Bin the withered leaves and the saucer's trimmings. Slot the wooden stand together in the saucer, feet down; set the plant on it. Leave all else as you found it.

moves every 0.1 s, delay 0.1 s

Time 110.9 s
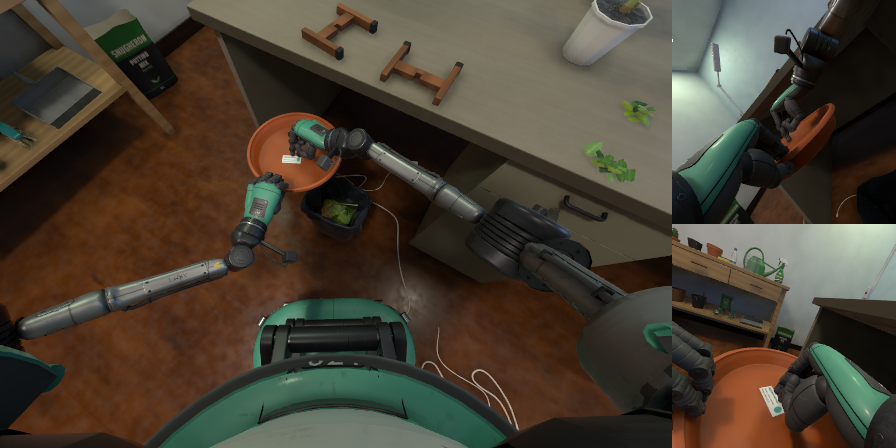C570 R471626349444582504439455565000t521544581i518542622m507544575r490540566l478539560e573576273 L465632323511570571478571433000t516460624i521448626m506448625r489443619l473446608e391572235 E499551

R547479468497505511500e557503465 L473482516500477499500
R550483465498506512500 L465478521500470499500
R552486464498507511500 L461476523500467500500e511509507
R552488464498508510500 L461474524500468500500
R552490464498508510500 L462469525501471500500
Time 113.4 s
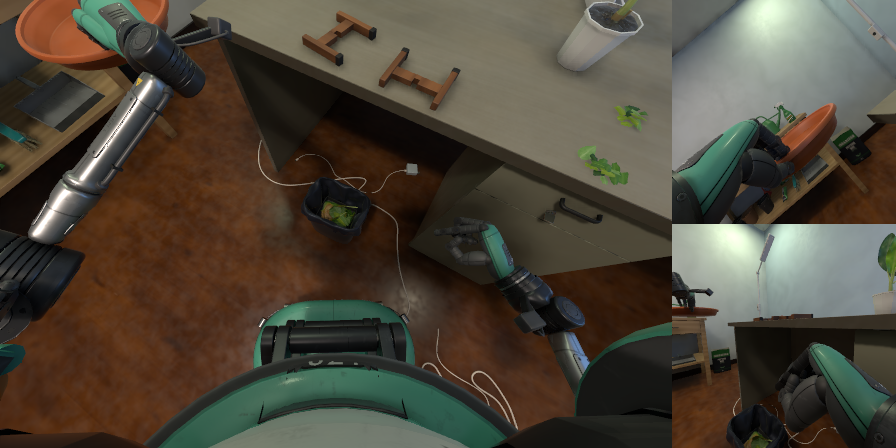C569 R558615287429557542509449585000t521544581i518547624m507544575r490540566l478539560e574572172 L408568363445571543551570450000t516460624i522448626m506448625r489443619l473446608e407575258 E499551

R501481499e467496505 L501482499500499501500e540498488
R500489499499500500500e474497506 L501491500e539501490
R500498499e482501505 L500500501499500501500e532507493
R500502500499500500500e491503503 Le517508496
hold
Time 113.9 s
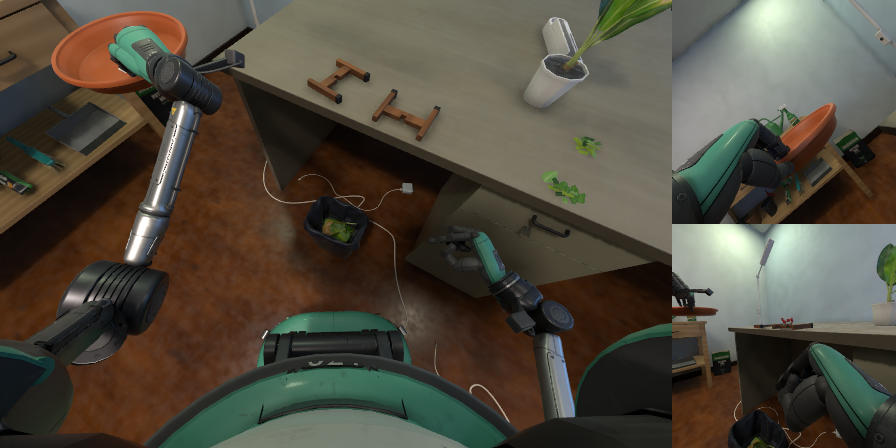C565 R557621292429557541509450586000t521544581i518547624m507544575r490540566l478539560e561583180 L407574369444572542551569449000t516460624i522448626m506448625r489443619l473446608e424588259 E499551

hold
hold
hold
hold
hold
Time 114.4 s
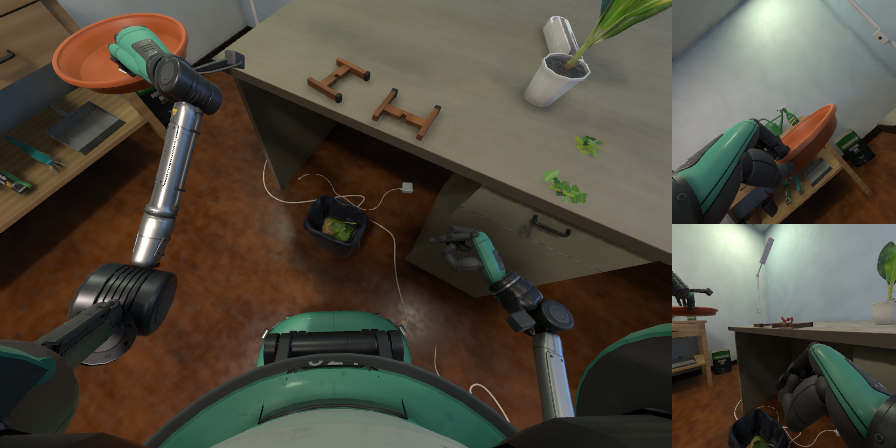C565 R557621292429557541509450586000t521544581i518547624m507544575r490540566l478539560e561583180 L407574368444571542550570449000t516460624i522448626m506448625r489443619l473446608e424588259 E499551

B500500499
B500501495
B501502493
B501502494
L500500500
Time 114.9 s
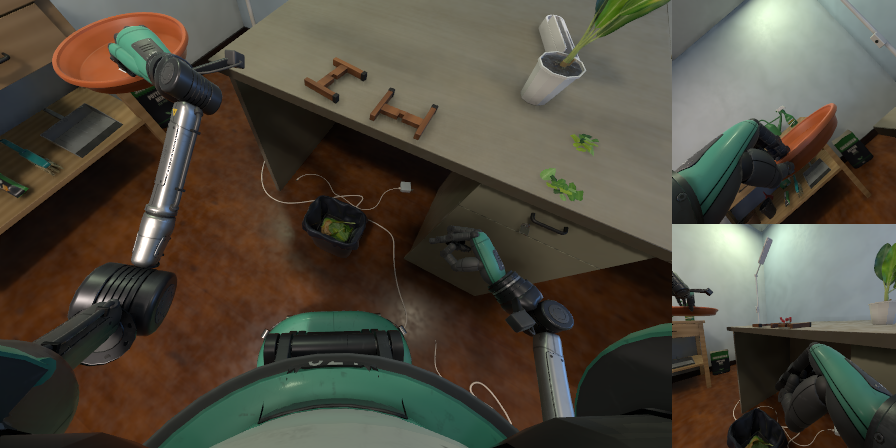C565 R557621292429557541509450586000t521544581i518547624m507544575r490540566l478539560e561583180 L407574368444571542550570449000t516460624i522448626m506448625r489443619l473446608e424588259 E499551

hold
hold
Lt502462479i496525486m499514492r500502499
hold
hold
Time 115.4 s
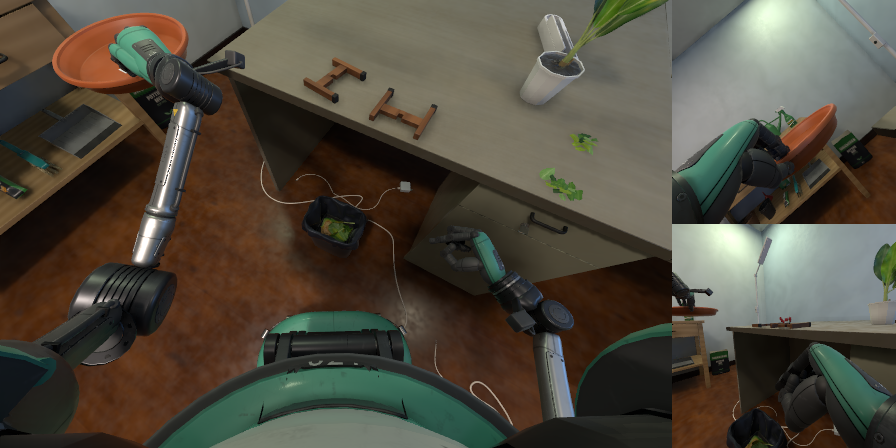C565 R557621292429557541509450586000t521544581i518547624m507544575r490540566l478539560e561583180 L408574368444571542550570449000t516460624i522447626m507448625r489443620l473446608e424588259 E499551

Li496526486m499515490
hold
Lm500514491
Lm502510495
Lm502508496
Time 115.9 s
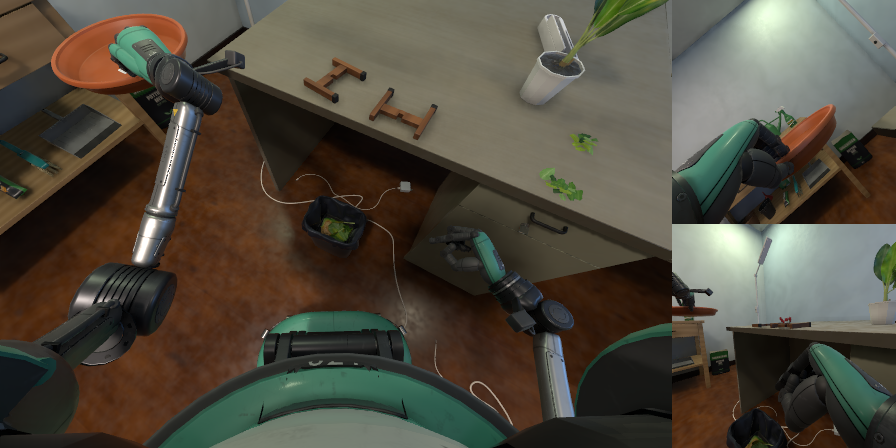C565 R557620292429557541509450586000t521544581i518547624m507544575r490540566l478539560e561583180 L408574368444571542550570449000t516460624i522447626m503448625r488443619l473446608e424588259 E499551

Lm502510495
Lm501512493
hold
Lm500513492
hold
Lm500514491r501503499
hold
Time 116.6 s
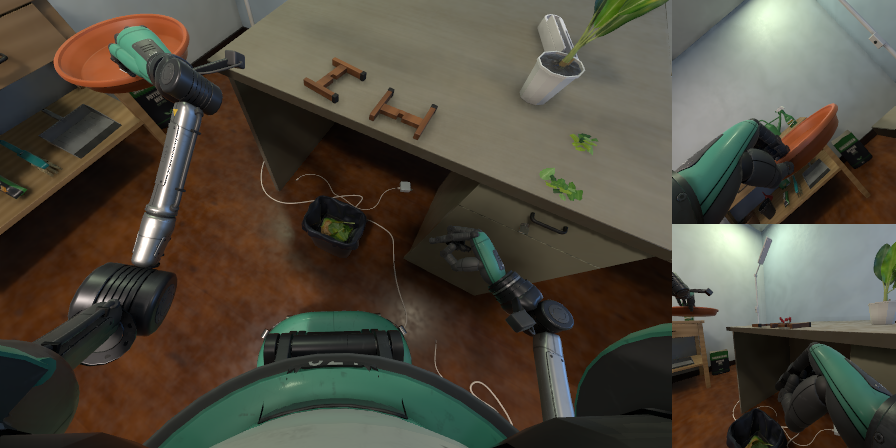C565 R557620292429557541509450586000t521544581i518547624m507544575r490540566l478539560e561583180 L408574368444571542550570449000t516460624i522447626m505448625r489442620l473446608e424588259 E499551

hold
Lm501511493r500502500l499500500
hold
hold
Lm502510495r500503499l500501500
hold
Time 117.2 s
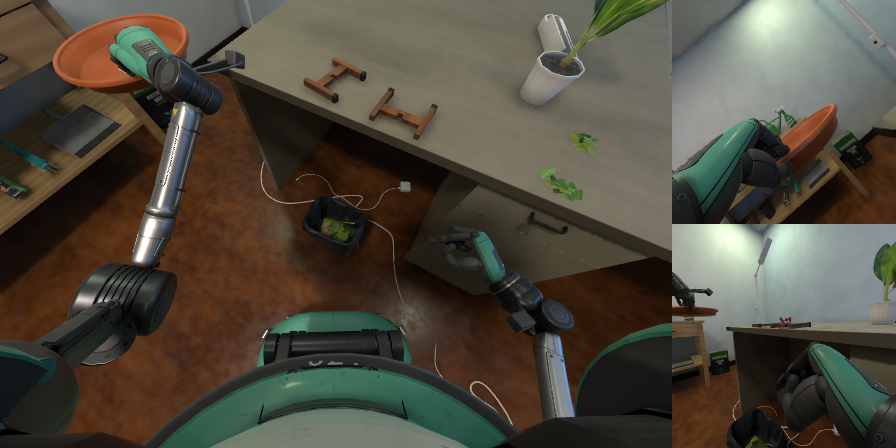C565 R557620292429557541509450586000t521544581i518547624m507544575r490540566l478539560e561583180 L408574368444571542550570449000t515460624i522447626m502448625r489442620l472446608e424588259 E499551

hold
hold
Lt503463480m502511494r501504499l501501500
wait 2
Lm501512493r500503499l502502500 B502501496
B507503485
Lm502510494r500503499 B513506469
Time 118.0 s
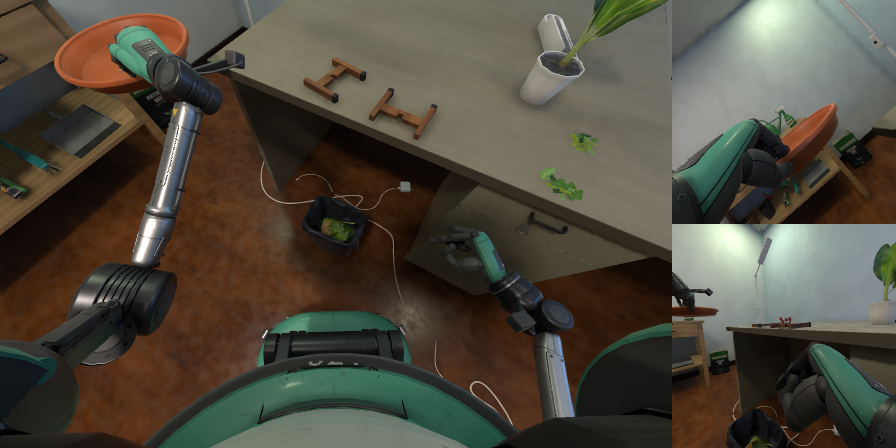C565 R557620293429557541509450586000t521544581i518547624m507544575r490540566l478539560e561583180 L407574369444571542550570449000t515460624i522447626m501448625r488443620l473447609e424588260 E499551

Li496527485m503508495r501504499 B520509453
B526511441
Lm503510494l500501499 B530512433
B531512429
Lm502512493 B531512430
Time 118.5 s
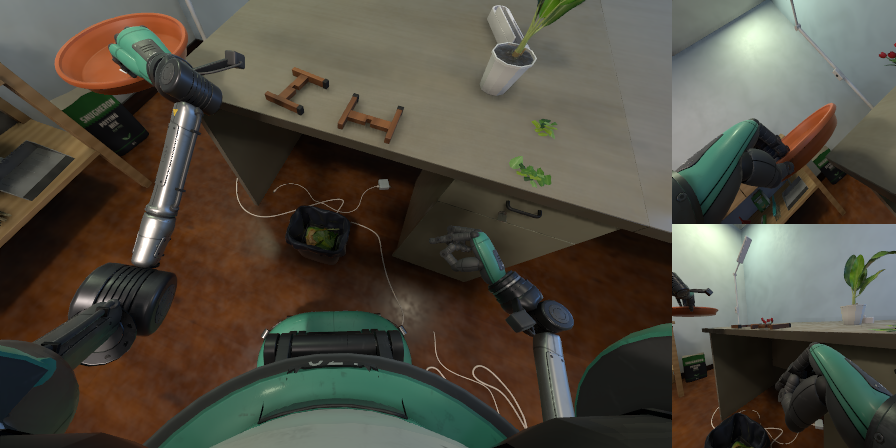C565 R558620292429557541509450586000t521544581i518547624m507544575r490540566l478539560e560583180 L408574368444571542550570449000t516460624i522447626m504448625r489443621l473448609e425588262 E499551

B528511435
Lm500514491l501500500 B524509445
Li496526486m498516490l500499500 B518507459
Lm500514491 B511505475
Lm502510494l498499500 B503502488
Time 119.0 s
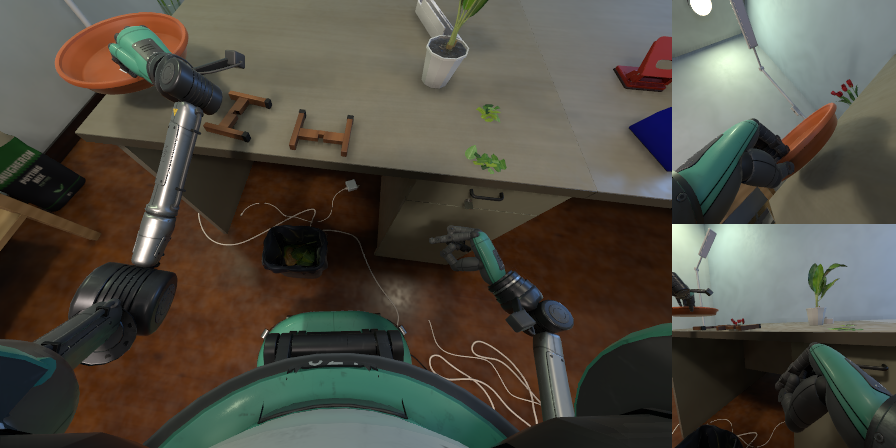C566 R557621292429557541509450586000t521544581i518547624m507544575r490540566l478539560e561583179 L408574368444571542550570449000t516460624i522447626m503449625r489444621l474448608e424587259 E499551

Lt502463479i496527485l500499501 B499502490
B497504480
B495506465
Lr500504498l500501500 B494508452
B493510442
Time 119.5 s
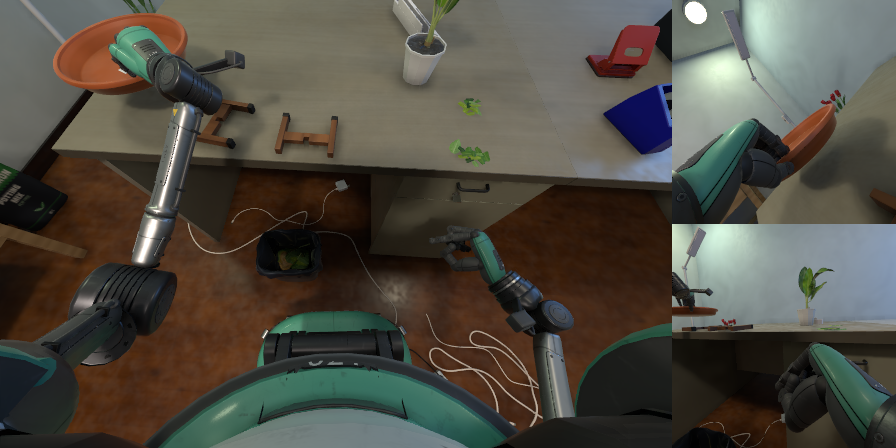C566 R557620292429557541509450586000t521544581i518547624m507544575r490540566l478539560e560583178 L408574368444571542550570449000t516460624i522447626m502448625r489444621l473446609e425588259 E499551

B492512433
Lt502463480l499501500 B491513427
B490514424
B490514423
Lm503511494l501502499 B491513425
